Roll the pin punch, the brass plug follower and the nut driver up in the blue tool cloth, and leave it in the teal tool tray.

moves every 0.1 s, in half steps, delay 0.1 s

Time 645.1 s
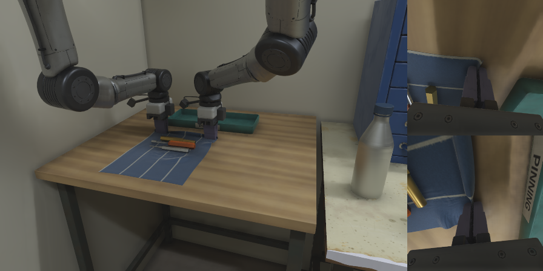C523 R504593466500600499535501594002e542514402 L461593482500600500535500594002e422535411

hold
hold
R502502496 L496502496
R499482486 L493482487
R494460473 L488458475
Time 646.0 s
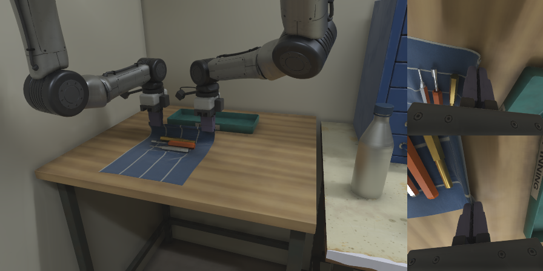C523 R501582457500600500535500594002e551515396 L458582473500600500535500594002e418536401

R468514413 L468512413498500500500
R473526425 L473524425
R481526444500500500500 L479526444
R488522461500500500524 L486522461500500500524
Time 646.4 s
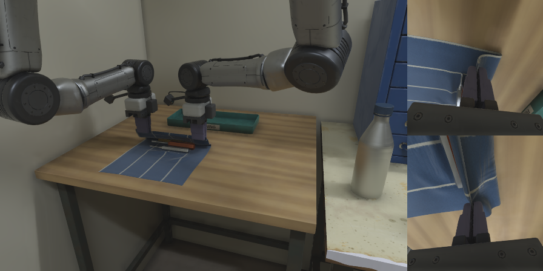C523 R494583439500600500535500594002e553520386 L451583455500600500535500594002e410534385

R492512479 L492512481
hold
L500500502
hold
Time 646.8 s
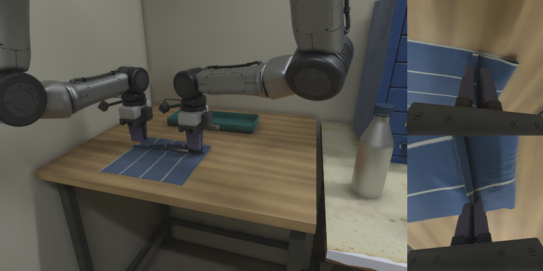C523 R492586434500600500535500594008e553522382 L449586450500600500535500594014e408532380

hold
hold
hold
R492500475500500500514 L490500475500500500514
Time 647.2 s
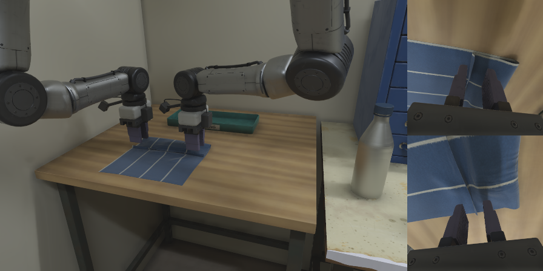C523 R492586434500600500535500594026e553522382 L449586450500600500535500594026e408532380

R481500446 L481498446
R469500417 L471500417e462472428
R462498406 L466500405e455460418
R463500402 L463502402502502500500e456452412
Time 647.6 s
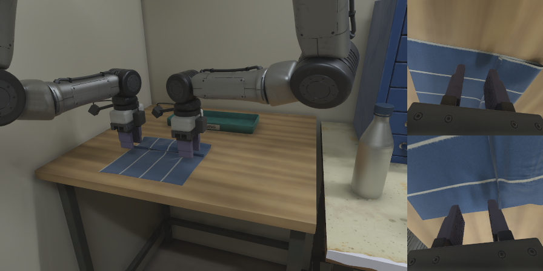C523 R488586421500600500535500594040e553525377 L444585438500600500535500594036e404529371

R465506404 L465506402e461448416
R471520419 L471518419
R477530442 L479528442
R487532469e491506483 L489534469
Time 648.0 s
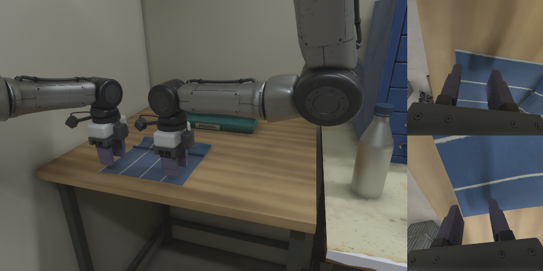C523 R480588402500600500535500594040e552529366 L437588419500600500535500593040e395519354

R495528488e496502496 L495530488
R498516498 L500516498
R500506500
L500502500
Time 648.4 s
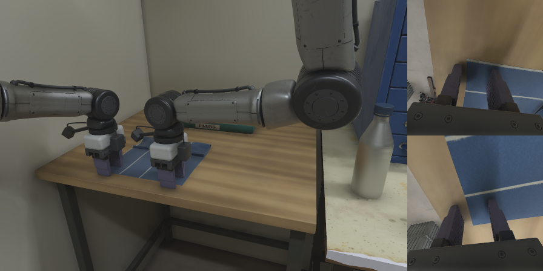C523 R479593400501600500535500594040e550530364 L436593416500600501536499593040e395517351

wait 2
L500504500
R500504500
L500506500
R500506500500500502460 L500506500498500500460
R502506504 L502506504
R503504508 L503506508
R505504511 L503506510
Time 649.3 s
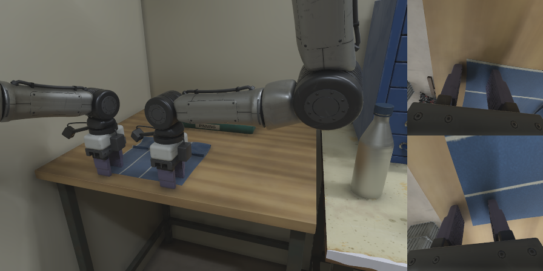C523 R479593400500600501535499594039e550529364 L436593416500600501535499594038e395517352

R505504511 L503504508
R503504506 L502506504498500500500
R502504504 L502506504
R502504502
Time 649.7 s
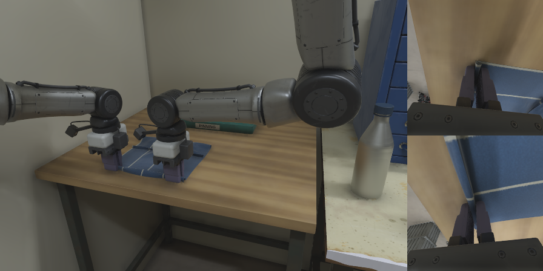C523 R480593403500600501535499594008e551529365 L437593419500600501536499593004e396518353

hold
hold
R503480506 L501482506
R507454515 L505456514
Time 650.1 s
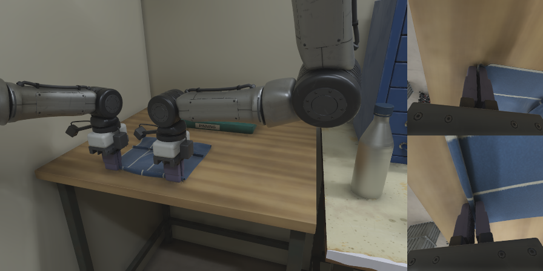C523 R480592403500600500535500594007e551529365 L437592419500600500536500593002e396519354

R513430529 L509430529
R516418540 L514418539e506514519
R521420552 L519420554e515526537
R524432566 L522430566e525536556
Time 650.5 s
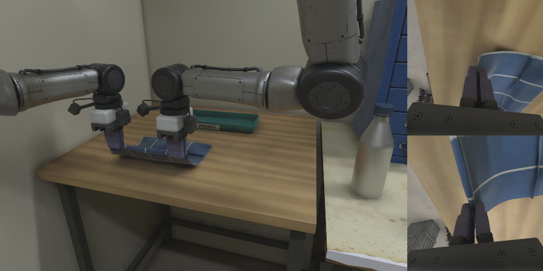C523 R483577409499600501535500594007e554527369 L440577425501600500536500593002e397520355

R529450581 L529450581e535544576
R532470589 L532470589e540546588
R536490594 L534490593e544540594
R536506592 L534506593e542532592
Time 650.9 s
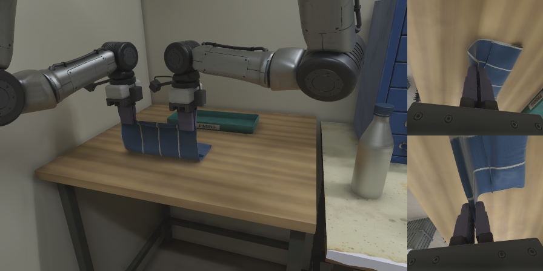C523 R489568427500600500535500594007e557522380 L446568443500600500535500594002e404529370

R534524589 L532524589e538526588
R532540585 L530538585e535520581
R529552579 L527552579500500500500
R528562573500500498500 L525560575
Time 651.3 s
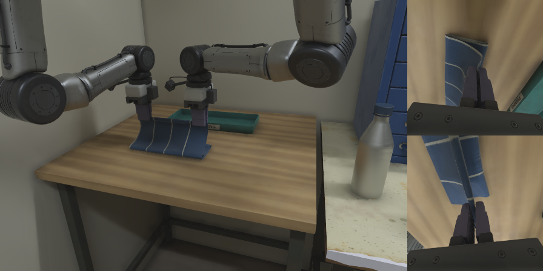C523 R497574446499600500535500594007e556518389 L453574462500600500536500593002e413535389

R524564564 L524562566
R521560556500500500500 L521558558
R518548544 L514548541
R513536531500500500519 L509536529500500500524
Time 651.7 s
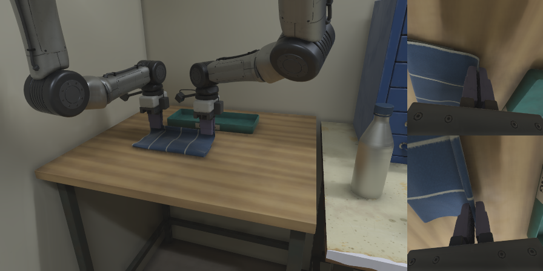C523 R502586459500600499535501594007e549516396 L458586476500600499535501593002e419536403

R507520515 L505520514
hold
hold
R500502498 L500502498
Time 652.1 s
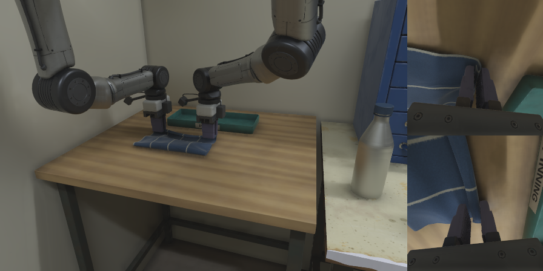C523 R503590463500600499535501594022e545515399 L459590479500600499535501594013e422536407

hold
hold
hold
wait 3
R495478486502500500540 L495478486500500500540
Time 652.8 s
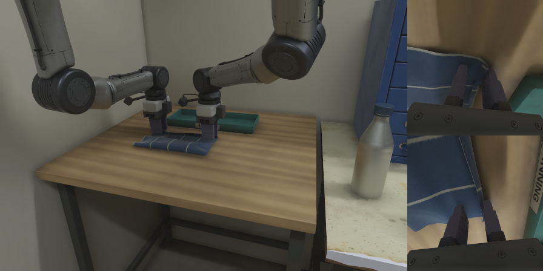C523 R503590462500600499535501594026e545516399 L459590479500600499535501593026e421536407

R489460467502500500540 L487460469500500500540
R482468434500500500540 L474468437502500500540e465498441
R474486411500500500540 L464486414502500500540e455494420
R470498411500500500540 L462496414500500500540e459492420
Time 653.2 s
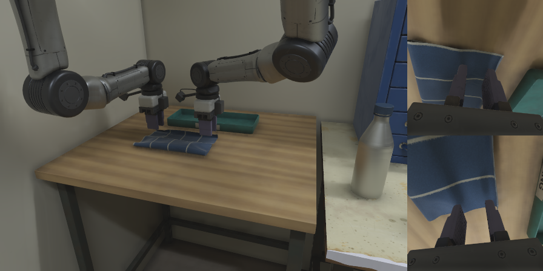C523 R501584456500600500535500594036e550517394 L457584472500600500535500594028e418536400

R478502432500500498540 L472502435500500500540e472492437
R491502467 L487502469500500500539e485494467
L497500492
R500500502
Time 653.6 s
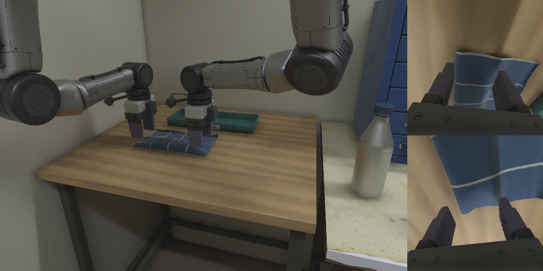C523 R496584441501600501535499594072e554521385 L450584458500600501535499593064e411534387

hold
hold
hold
hold
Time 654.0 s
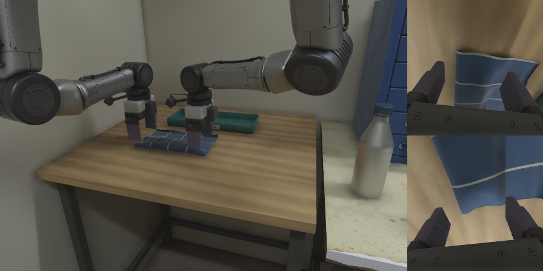C523 R496584441501600500535499594085e553521385 L450584458500600500535500593085e411534387

R500520500500500502500 L500520500
R500540500 L498540500500498500500
R500544498 L498544498
R500534500 L500534500
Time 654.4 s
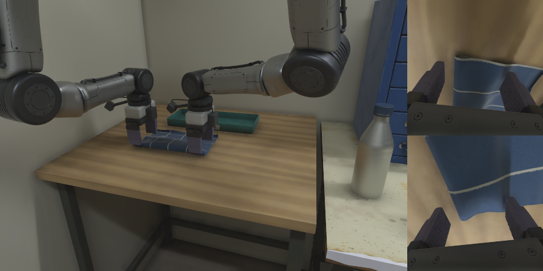C523 R496589441500600500535500594085e552521385 L450589458500600500535500594085e411534387

R500518500 L500518502
hold
R500502498
R500502498498500500460 L500502498500500500460
R500502498498500500460 L500502500500500500460
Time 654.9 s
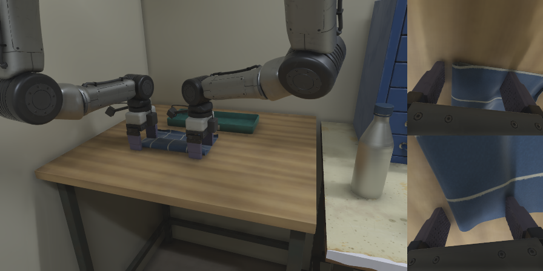C523 R496593441500600501535499594085e550522385 L450593458500600500535500594085e412534387

R500502498500500500460 L500500500498500500460
R500502498
L500502500500500500460
R500502498498502502460 L500502498500500500460
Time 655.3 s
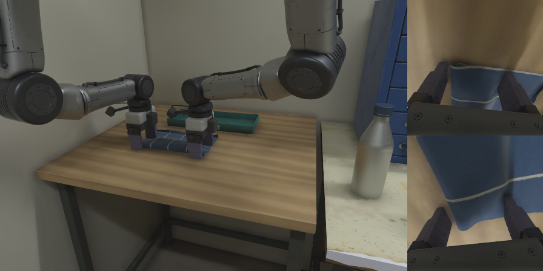C523 R496593441500600501535499594077e550522385 L450593458500600500535500594073e412534387

R500502498498502502490 L500500496500500500490
R500502498498500500490 L500500498500500500490
R500502498500500500490 L500502500500500500490
R500502498500500500490 L498502500500500500490
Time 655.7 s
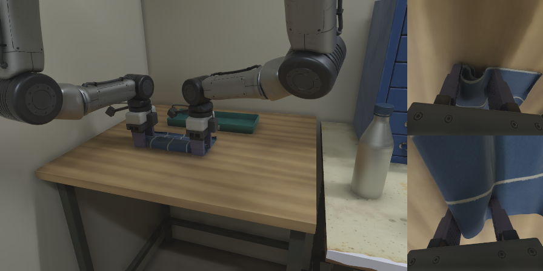C523 R496592441500600500536500593042e550522385 L450593458500600500535499594044e412534387

R500502498500500500490 L498500498500500500490
R500502500500500500490 L500500500498500502490
R500502498498500500490 L500502500498500502490
R500502498498500500490 L500502500500500500490
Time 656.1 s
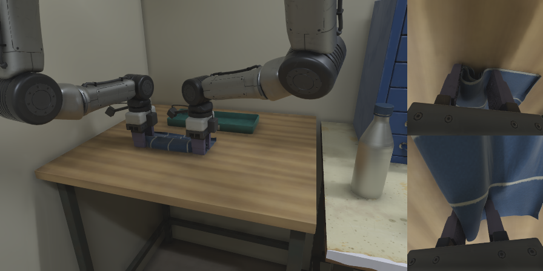C523 R496593441500600501536499593028e550522385 L450593458500600500535500594037e412534387

R500502498500500500490 L500500498500500500490
R500502498500500500490 L500500498500500500490
R500502498500500500490 L500502498500500500490
R500502498498500500491 L498502498500500500490
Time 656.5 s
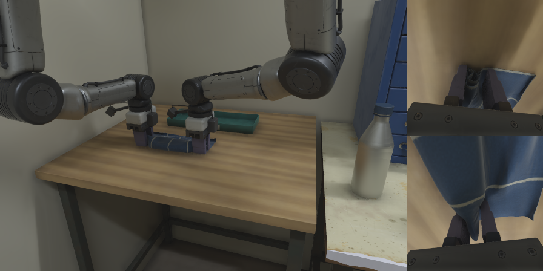C523 R496593441500600500535500593018e550522385 L450593458500600500535500594027e412534387

R500502498498500500491 L498500498500500500490
R500502498500500500492 L500500500500500500490
R500502498500500500495 L500502500500500500491
L500502500500500500492
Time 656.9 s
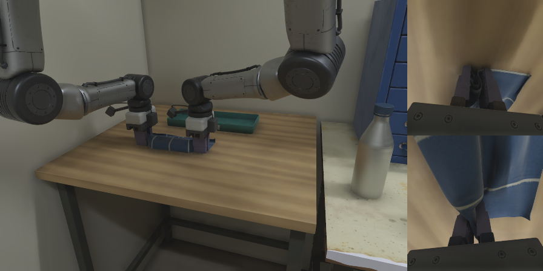C523 R496592441500600500535500593008e550522385 L450593458500600500535500594017e412534387

L500500500500500500491
L500500498500500500491
L500502498500500500494
R500502498500500500490
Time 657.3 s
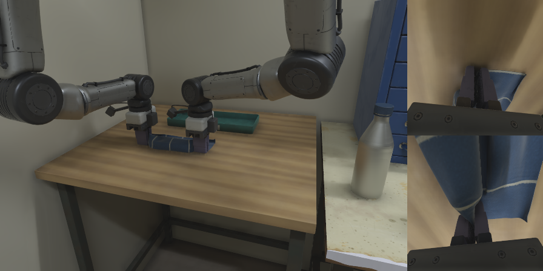C523 R496593441500600500536500593005e550522385 L450593458500600500535500594008e412534387

hold
hold
hold
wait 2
L500500500498500500490
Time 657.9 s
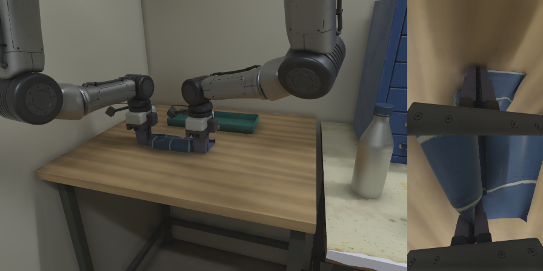C523 R496593441500600500536500593004e550522385 L450593458500600501535499594005e412534387

hold
hold
hold
hold
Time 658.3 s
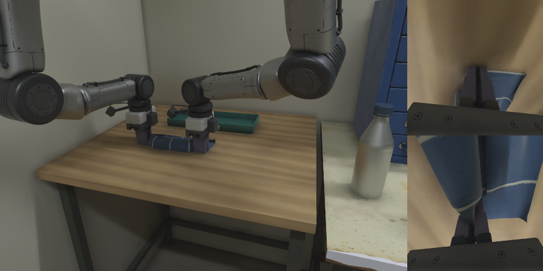C523 R496593441500600500536500593004e550522385 L450593458500600500535500594004e412534387

hold
hold
hold
hold
L498502498
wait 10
L500502498
R500498498 L500498498
R502476498 L500476498
R504450502 L502450502502500500500e494500499
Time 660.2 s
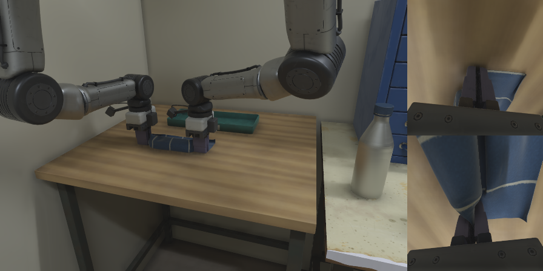C523 R496592441500600500536500593004e550522385 L450593458500600500535500594004e412534387

R514428521504500500500 L514430519504500498500e501502510
R528420543508498499500 L527422539506500497500e516504528
R548440567512498499500 L547438562511498493500e532506547
R561470582514498499500 L559466580513498493500
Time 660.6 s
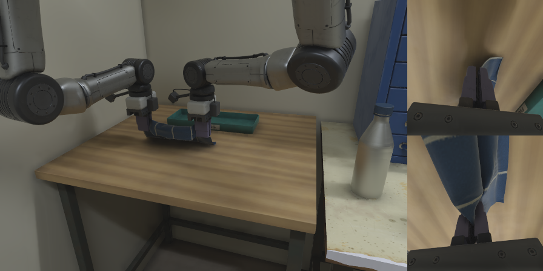C523 R499579445500600503535497594004e556519387 L453579462501600503535497594004e413535389

R564490588514500497500 L564488588513498493500
R564496590516500497500e515472533 L564496590515500491500
R564498590516498497500 L562498588515500491500
R564498586514498497500 L560498586513500493500
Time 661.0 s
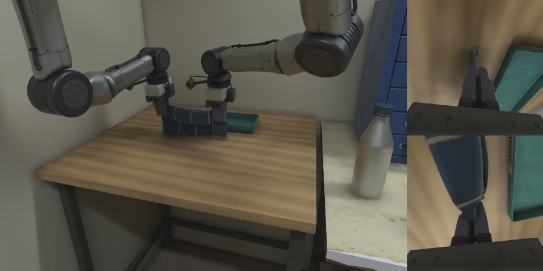C523 R512575463502599513534487593004e560513393 L466575480507599512533486593004e423536403

R556498573510500499500 L554498573509498495500
R543498556506500499500 L539500558506498497500e528490551
R523498530 L521500530
R507500511 L505500511
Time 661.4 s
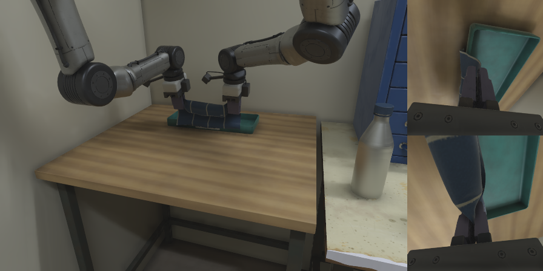C523 R525575479503598521534480592004e560508400 L478575495510598519532479593004e432534416

hold
R500500498
hold
hold
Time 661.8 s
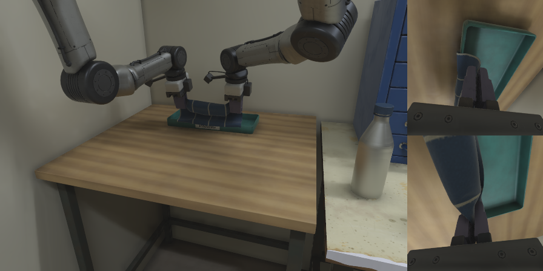C523 R526575480503598521533479592004e560508401 L479575497510598519532479592004e433534417

L498500500
hold
hold
hold
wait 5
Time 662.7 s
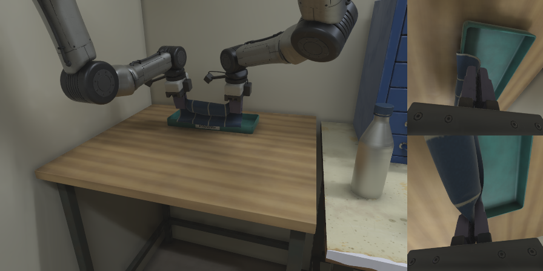C523 R526575480503598521533479592004e560508401 L478575497510598519532479592004e433534417

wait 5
R508504523506500501500 L506504525504500496500
R514510545512500499500 L514512547509502493500
R519518560516500497500 L519518560513502491500
R519526558518500498500 L521526558515500489500
